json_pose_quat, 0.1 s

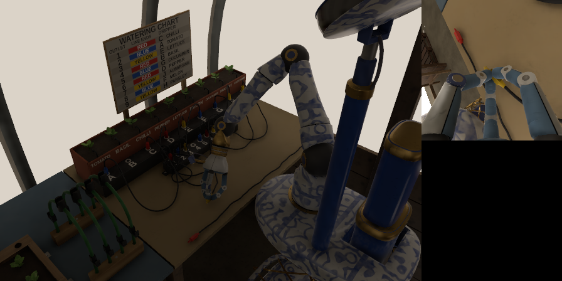R 341 210 47, -23 57 -79, 29 -73 -62, 4, tips 0 -7 144, 10 3 145, -11 4 144. Base. Camera -322 887 1037, 55 -57 -62, -73 -68 -1
{"arm": {"position": [0.341, 0.210, 0.047], "rotation": [0.321, -0.929, -0.176, 0.061], "gripper": 0.004, "thumb": [0.000, -0.007, 0.144], "index": [0.010, 0.003, 0.145], "middle": [-0.011, 0.004, 0.144]}, "base": [0.000, 0.000, 0.000]}

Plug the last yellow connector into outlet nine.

{"arm": {"position": [0.345, 0.203, 0.057], "rotation": [0.309, -0.931, -0.189, 0.051], "gripper": 0.000, "thumb": [0.000, 0.001, 0.139], "index": [-0.011, -0.002, 0.132], "middle": [0.008, -0.002, 0.133]}}
